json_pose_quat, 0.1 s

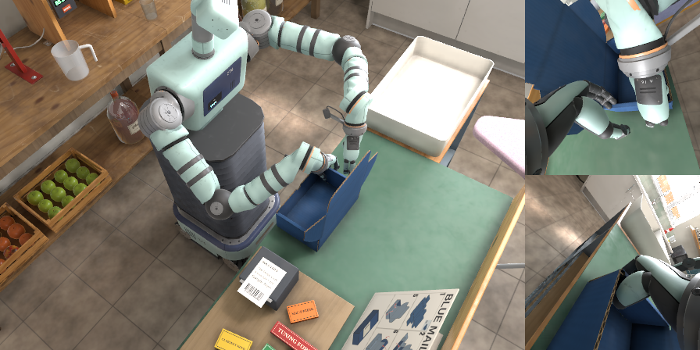R 521 5 26, 13 -2 -99, 14 99 0, 3, tips 13 27 104, 18 41 105, 2 44 102. L 571 19 117, -12 17 -98, -56 80 21, 44, tips 13 -11 104, 17 -68 105, 3 -67 105. Base. Camera 884 -719 1175, -38 43 -82, 80 59 -6
{"right": {"position": [0.521, 0.005, 0.026], "rotation": [0.068, 0.071, 0.995, -0.007], "gripper": 0.003, "thumb": [0.013, 0.027, 0.104], "index": [0.018, 0.041, 0.105], "middle": [0.002, 0.044, 0.102]}, "left": {"position": [0.571, 0.019, 0.117], "rotation": [0.031, 0.299, -0.948, -0.099], "gripper": 0.044, "thumb": [0.013, -0.011, 0.104], "index": [0.017, -0.068, 0.105], "middle": [0.003, -0.067, 0.105]}, "base": [0.000, 0.000, 0.000]}

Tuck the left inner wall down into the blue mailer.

{"right": {"position": [0.521, 0.005, 0.025], "gripper": 0.000, "thumb": [0.021, 0.061, 0.086], "index": [0.015, 0.016, 0.090], "middle": [0.004, 0.035, 0.096]}, "left": {"position": [0.571, 0.018, 0.111], "rotation": [0.031, 0.291, -0.951, -0.100]}}
